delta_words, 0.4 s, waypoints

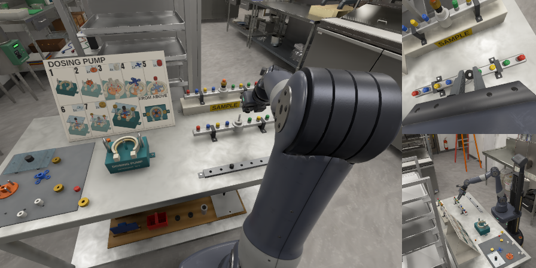R 192 420 596, -10 82 56, 99 0 17, 20. Base. Camera 543, 0 69 73, 100 0 0

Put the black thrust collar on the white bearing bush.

R left 24 down 1 near 27 ccw 3 close 20 B500500500
